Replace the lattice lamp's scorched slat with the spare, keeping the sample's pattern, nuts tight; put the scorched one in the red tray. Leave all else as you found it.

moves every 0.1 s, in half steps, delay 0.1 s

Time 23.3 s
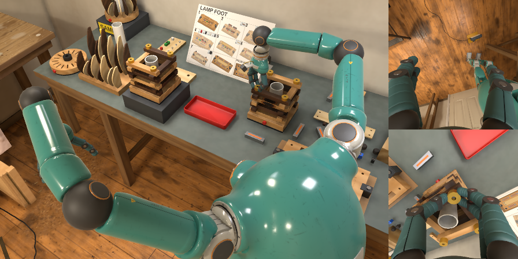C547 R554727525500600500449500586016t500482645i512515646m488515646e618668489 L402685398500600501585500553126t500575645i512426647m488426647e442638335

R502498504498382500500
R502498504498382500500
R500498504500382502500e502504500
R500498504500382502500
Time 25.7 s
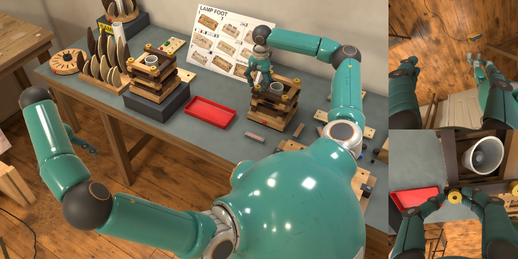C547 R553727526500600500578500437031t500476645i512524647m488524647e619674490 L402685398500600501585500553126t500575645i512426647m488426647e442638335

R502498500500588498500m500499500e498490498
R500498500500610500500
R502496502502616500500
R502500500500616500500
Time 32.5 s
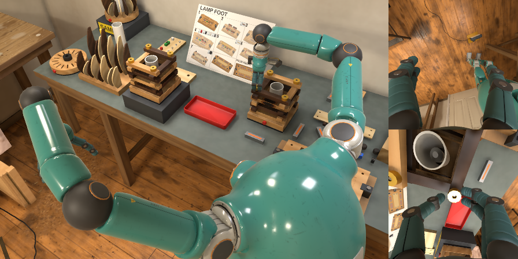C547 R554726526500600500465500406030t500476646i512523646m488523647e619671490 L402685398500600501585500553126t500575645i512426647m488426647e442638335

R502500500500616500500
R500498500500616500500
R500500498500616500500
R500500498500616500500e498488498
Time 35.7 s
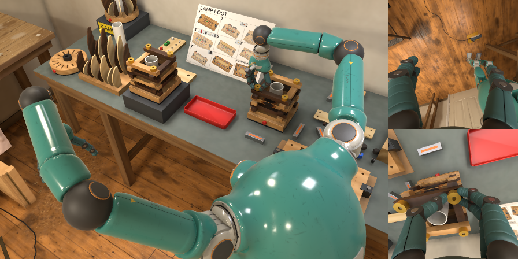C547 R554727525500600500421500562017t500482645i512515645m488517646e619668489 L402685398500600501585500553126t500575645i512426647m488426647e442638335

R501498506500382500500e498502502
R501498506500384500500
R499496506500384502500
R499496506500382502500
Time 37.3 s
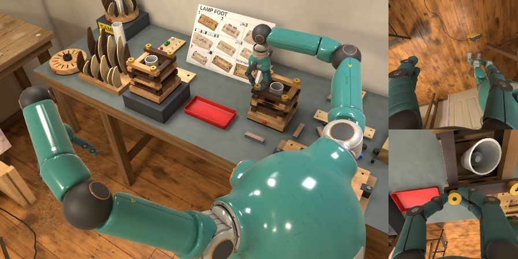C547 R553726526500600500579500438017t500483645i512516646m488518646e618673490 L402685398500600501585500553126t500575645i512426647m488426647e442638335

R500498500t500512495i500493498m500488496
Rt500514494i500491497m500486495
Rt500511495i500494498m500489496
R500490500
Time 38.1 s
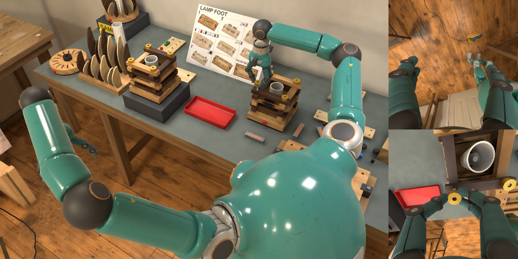C547 R553720526500600501578500438017t500483645i512516646m488518646e618671490 L402685398500600501585500553126t500575645i512426647m488426647e442638335

R469476442500548500500
R459488423500570500500t500513494i500492497m500487495e491474495
R456494416500584500500t500515494i500491497m500486495e487470494
R456498414500592500500t500517492i500489496m500484494e480476498
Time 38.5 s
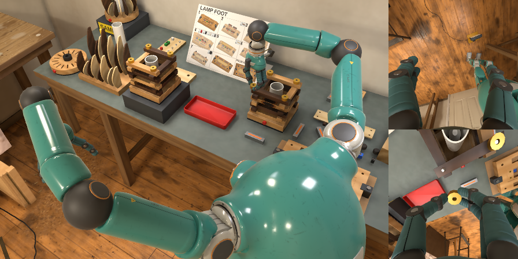C547 R546715513500600500548500412017t500483645i512516646m488518646e617667489 L402685398500600501585500553126t500575645i512426647m488426647e442638335

R454502412500594500500t500517493e474482501
R454500414500596500500e470480500
R454498414500598500500e464478500
R454504412498598500500e458480499
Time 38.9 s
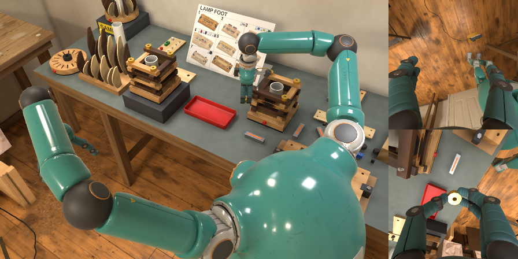C547 R536715494500600501480501402017t500483645i512516646m488518646e612662489 L402685398500600501585500553126t500575645i512426647m488426647e442638335

R456518416500598500500e454486500
R461538425500600500500e454490500
R472570446500602500500e463504506
R483588470500604502500e473516507
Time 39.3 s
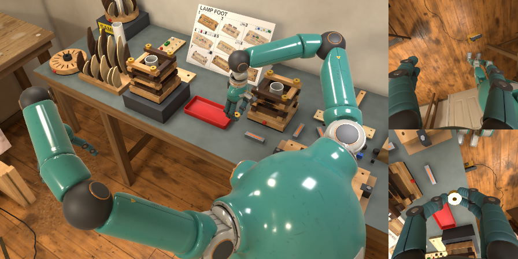C547 R527721476501600501420501440017t500483645i512516646m488518646e602659489 L402685398500600501585500553126t500575645i512426647m488426647e442638335

R495602487500604502500e482532512
R500604496500604500500e482536512
R500608498500600500500e480542514
R500604500502594500500e480542512
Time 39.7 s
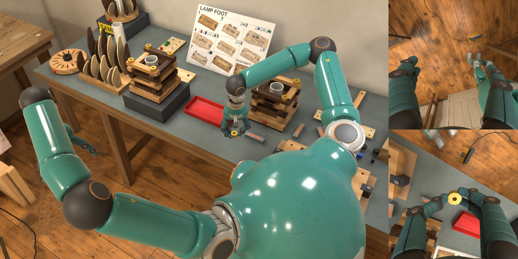C547 R526744474501600500401501513017t500483645i512516646m488518646e596665491 L402685398500600501585500553126t500575645i512426647m488426647e442638335

R502598500500570500500e481544510
R500586500500544502500
R500566500500522502500
R500544500
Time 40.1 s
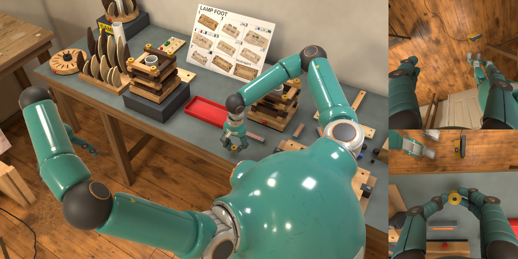C547 R526764473500600499417500555017t500483645i512516646m488518646e592674493 L402685398500600501585500553126t500575645i512426647m488426647e442638335

R500528500t500514495i500491497m500485495
R500520500t500511496i500493498m500488496
hold
R502506500t500513495m500488496
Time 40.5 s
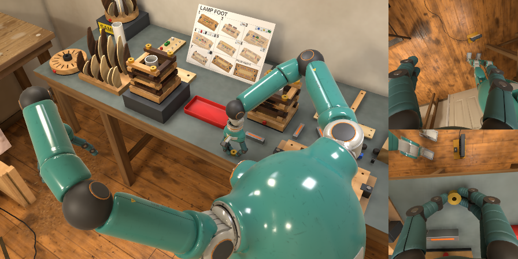C547 R526769474500600500417500556017t500483645i512516646m488517646e590679494 L402685398500600501585500553126t500575645i512426647m488426647e442638335

Rt500515494i500491497m500486495
Rt500516493i500490496m500485495
Rt500513495i500492497m500488496
Rt500505498i500497499m500496499
Rt500499500i500501500m500501500
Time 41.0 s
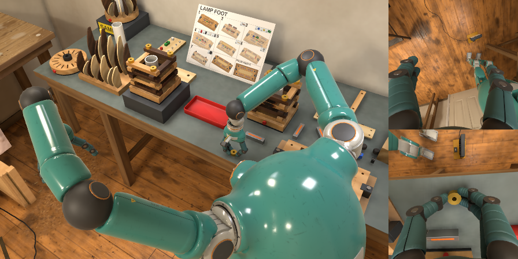C547 R526769474500600500417500556017t500483645i512516646m488517646e590679494 L402685398500600501585500553126t500575645i512426647m488426647e442638335

Rt500498500i500502500m500502500
Rt500497500i500504500m500504500
Rt500495500i500505500m500505500
Rt500491501i500509501m500509501
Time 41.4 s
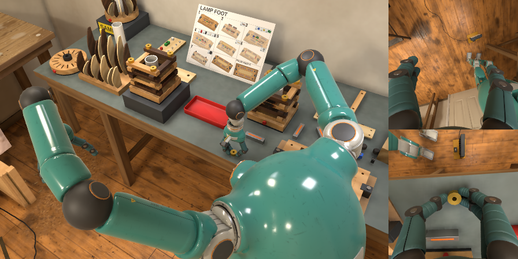C547 R526769474500600500417500556020t500481644i512518645m488519645e590679494 L402685398500600501585500553126t500575645i512426647m488426647e442638335

Rt500489501i500510501m500510501
Rt500489502i500510502m500510502
Ri500509502m500508502
Rt500494501i500508502m500507502
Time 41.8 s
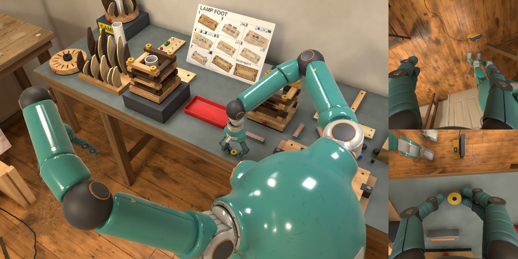C547 R526769474499600500417500556034t500473645i512524646m488525645e591679494 L402685398500600501585500553126t500575645i512426647m488426647e442638335

R500504500500500498500t500501500i500501501m500501501
Rt500510498i500494499m500494499
Rt500518495i500488497m500489497
R502500500t500518494i500486496m500487496
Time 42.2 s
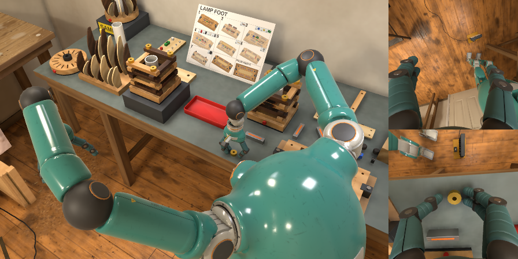C547 R526769474500600500418500557035t500473645i512525646m488526646e590679494 L402685398500600501585500553126t500575645i512426647m488426647e442638335

R502478500t500493502i500505502m500505502
R500448500500502500500t500487504i500510503m500508503
R500420500500508500500t500486504i500511503m500508503e517450492
R500402500500520500500t500495501i500504500m500503500e520440488
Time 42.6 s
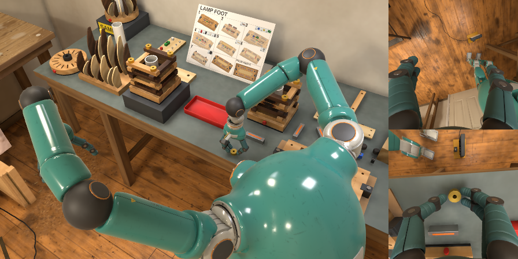C547 R526764474500600500418500557030t500476645i512523646m488524646e591676493 L402685398500600501585500553126t500575645i512426647m488426647e442638335

R498392500500544500500t500501500m500500499e520438484
R500392500500570498500i500499499e518440482
R502392502500584498500i500499500m500499500e519440480
R507396505500590500500e521442476
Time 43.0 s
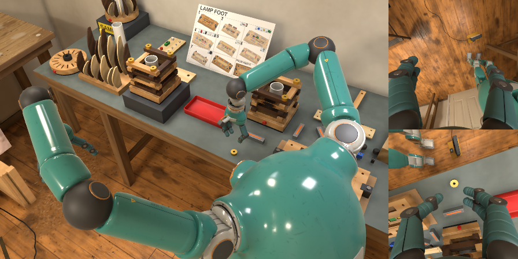C547 R526741474500600500440499580038t500472646i512527646m488527646e596663490 L402685398500600501585500553126t500575645i512426647m488426647e442638335

R524404517500592500500
R545420532500592500500
R569454547500592498500
R584478556500592498500
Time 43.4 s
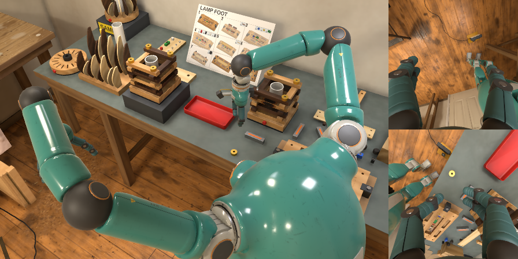C547 R531721477500600500504500600037t500473646i512526646m488526647e605652485 L402685398500600501585500553126t500575645i512426647m488426647e442638335

R590494559500592500500e587502478
R589500561500594500500e581506476
R589500561500592498500e578512475
R591498561502592498500e572516472
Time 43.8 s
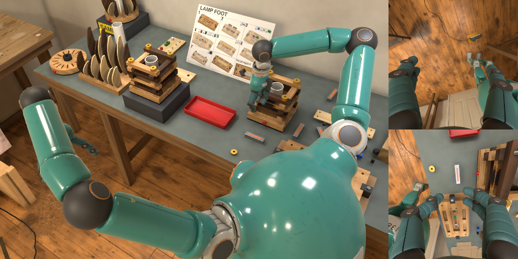C547 R550718490499600500567501574036t500473646i512526646m488526647e624653481 L402685398500600501585500553126t500575645i512426647m488426647e442638335

R590502559500592498500e566518474
R586504557500590498500e555518474
R571500549502578498500
R556502537502562498500
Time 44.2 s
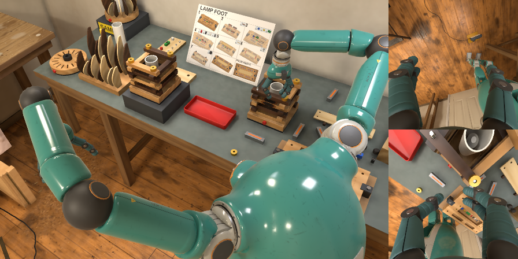C547 R569718503500600500599500514036t500473646i512526646m488526647e639656475 L402685398500600501585500553126t500575645i512426647m488426647e442638335

R533504524500536500500
R517508512500514500500
R506508503500504498500
hold
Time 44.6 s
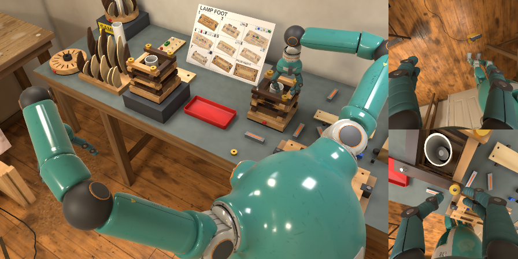C547 R578719509499600500599501484036t500473646i512526646m488526647e643658473 L402685398500600501585500553126t500575645i512426647m488426647e442638335

R498500500
hold
hold
hold
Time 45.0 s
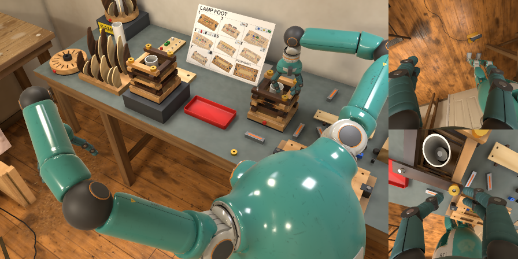C547 R578719509500600500599500483036t500473646i512526646m488526647e643658473 L402685398500600501585500553126t500575645i512426647m488426647e442638335

hold
R500514500
R500528502
R500530502
R500526500
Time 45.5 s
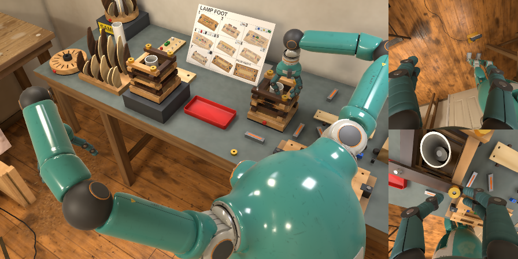C547 R578723509500600500599500483036t500473646i512526646m488526647e643659473 L402685398500600501585500553126t500575645i512426647m488426647e442638335

R500520500
R500514500t500505500i500496500m500496500
R500508500500502502500t500513500i500488500m500488500
Rt500513500i500488500m500488500
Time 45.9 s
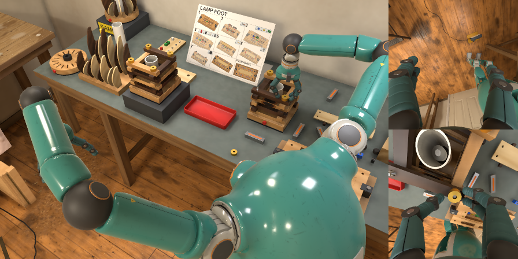C547 R578727509500600500599500483032t500476646i512524647m488524647e643660474 L402685398500600501585500553126t500575645i512426647m488426647e442638335

R500500500500500500500t500506500i500488500m500489500
R500500500500496500500t500502499i500499499m500498499
R500500500500494500500t500509496i500495497m500494497
R500500500500490500500t500517492i500490495m500489495
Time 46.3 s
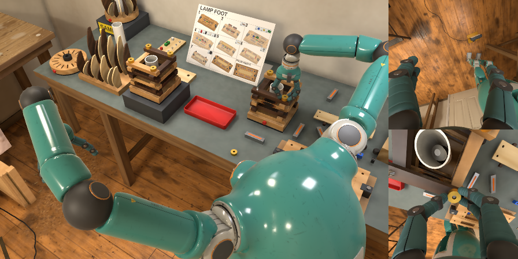C547 R578727509500600500599500484018t500482646i512517647m488518647e643660474 L402685398500600501585500553126t500575645i512426647m488426647e442638335

R500500500500480500500t500521490i500486494m500485494
R500500500500464500500m500485494
R500498500500432500500
R500498500500402500500i500487495e500500500
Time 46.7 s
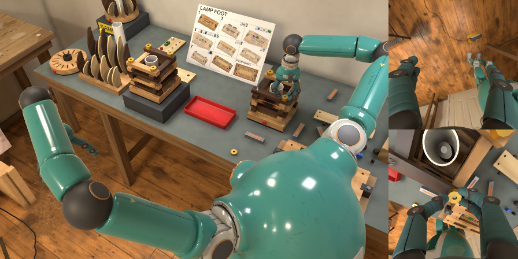C547 R578727509500600500600500506016t500484645i512516646m488517646e643660474 L402685398500600501585500553126t500575645i512426647m488426647e442638335

R500498500500386502500
R502498500500384502500
R502498500500384502500e502498496
R502498502500384500500
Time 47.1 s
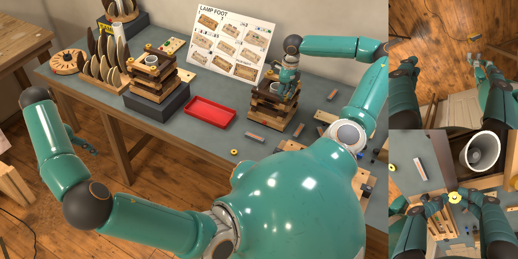C547 R578727508500600500563500578015t500484645i512516646m488517646e644661474 L402685398500600501585500553126t500575645i512426647m488426647e442638335

R502498502500382500500
R502498502500382502500
R502498504500382502500
R500498504500384502500
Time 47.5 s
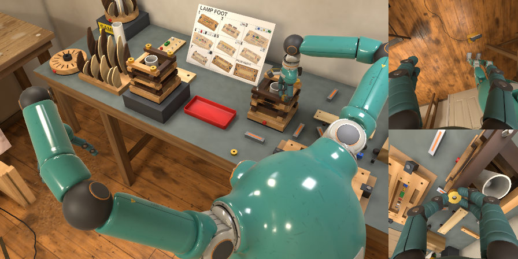C547 R578727508500600500480500598015t500484645i512516646m488517646e644661474 L402685398500600501585500553126t500575645i512426647m488426647e442638335

R500498504500384500500e498498500
R500498504500384500500
R498498504500384502500
R498498504500384502500
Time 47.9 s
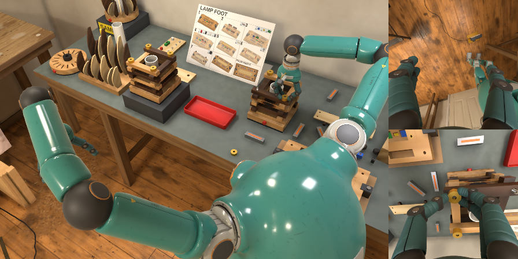C547 R579727508500600500413500549015t500484645i512516646m488517646e644662474 L402685398500600501585500553126t500575645i512426647m488426647e442638335

R498498504500382502500e498498500
R496498503500382500500
R496498503500384500500
R496498503500384502500
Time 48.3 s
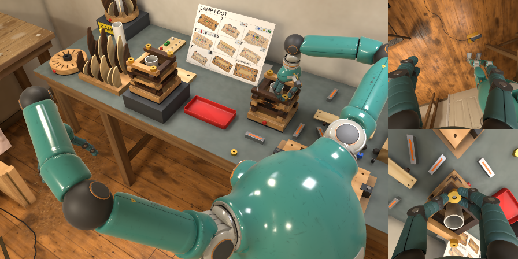C547 R579727509500600500406500465015t500484645i512516646m488517646e644662474 L402685398500600501585500553126t500575645i512426647m488426647e442638335

R496498503500384502500
R496498502500382500500e496498502
R494498501500382500500
R494498501500384500500
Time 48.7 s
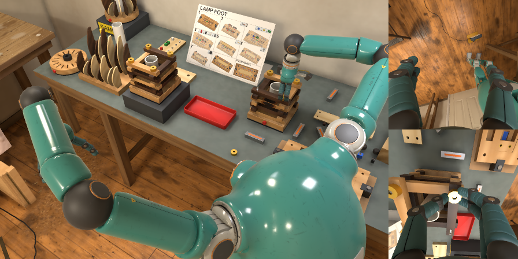C547 R579727509500600500466500406015t500484645i512516646m488517646e644663474 L402685398500600501585500553126t500575645i512426647m488426647e442638335

R496498500500384502500
R496498500498384502500
R496498500500384500500e498498500
R496498498500392500500
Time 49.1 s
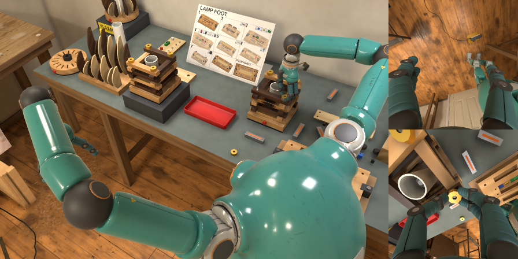C547 R578727509500600500550500413015t500484645i512516646m488517646e644664475 L402685398500600501585500553126t500575645i512426647m488426647e442638335

R498498498500430500500
hold
hold
hold
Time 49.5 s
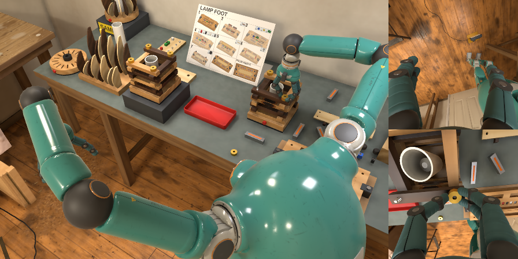C547 R578727509500600500581500441015t500484645i512516646m488517646e644664475 L402685398500600501585500553126t500575645i512426647m488426647e442638335

R500498500500498500500t500510496i500493498m500492498
Rt500501500i500499500m500499500
R500498500500504500500t500499500i500501500m500501500
R500498500500516500500t500498500i500503500m500502500
R500498500500554500500t500497499i500504499m500503499
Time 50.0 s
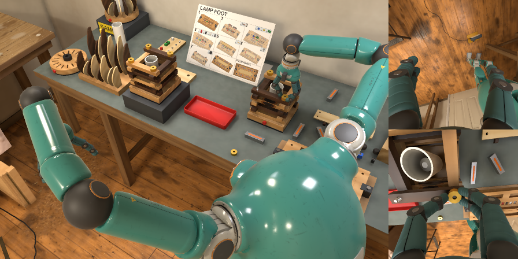C547 R578727509500600500581500441019t500482646i512517647m488519647e644664475 L402685398500600501585500553126t500575645i512426647m488426647e442638335

R500498500500594500500t500494500i500505500m500505500
R500498500500612500500t500495500i500505500m500504500e500494498 Le500502500
R502498500500614500500i500503500m500502500
R502498500500614498500i500501500
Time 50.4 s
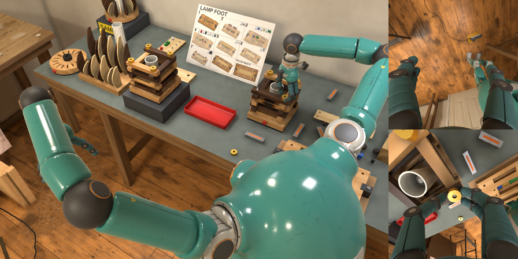C547 R578726509500600500534500406028t500477645i512522646m488523647e644663474 L402685398500600501585500553126t500575645i512426647m488426647e443638335

R502498500500616498500
R502502500500616500500e498496498
R502502500500614500500
R500500498500614498500
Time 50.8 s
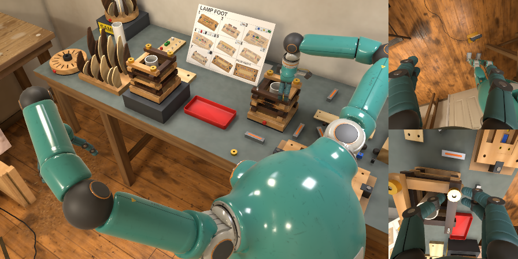C547 R578726509500600500451500413030t500476645i512524646m488523646e644663474 L402685398500600501585500553126t500575645i512426647m488426647e442638335

R500500498500616498500
R500500498502616500500e498496498
R502500498502614500500
R500498498500614500500
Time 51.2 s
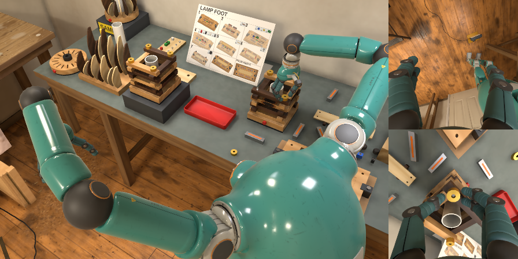C547 R579726509500600500402500480030t500476645i512523646m488523646e644662474 L402685398500600501585500553126t500575645i512426647m488426647e442638335

R500500500500616500500
R498500500500616500500e496492498
R498502498500614500500
R498500498500616500500
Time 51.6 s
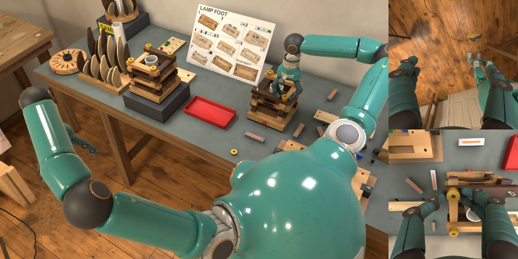C547 R579726509500600500421500561030t500476645i512523646m488523646e644662473 L402685398500600501585500553126t500575645i512426647m488426647e442638335

R500500500500616498500
R500500500500616498500
R498500500500614500500
R498502500500614500500e498494498
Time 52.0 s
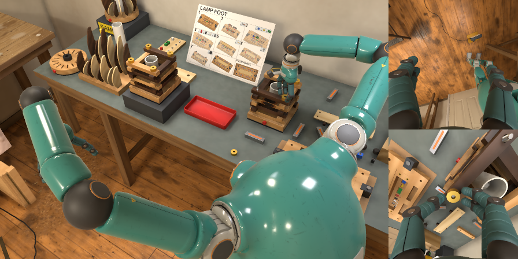C547 R578726509500600500495500600030t500476645i512523646m488523646e644661474 L402685398500600501585500553126t500575645i512426647m488426647e442638335

R500502502500614500500
R498502502502616500500
R500504500500608498500t500504500i500497500m500496500
R500502500500574498500t500512500i500489500m500488500
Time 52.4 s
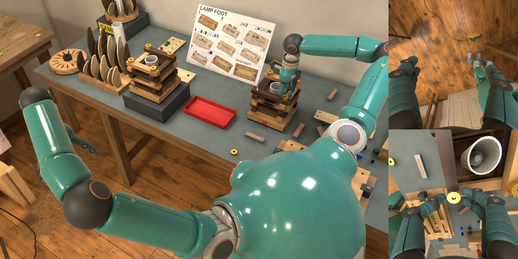C547 R578727509499600500572500569030t500476645i512523646m488523646e644661474 L402685398500600501585500553126t500575645i512426647m488426647e442638335

R500500500500534500500
Rt500499500i500490500m500495500
R500500500500490500500t500507496i500498498m500494497
R500502500500448500500t500515493i500494496m500489495e498494498
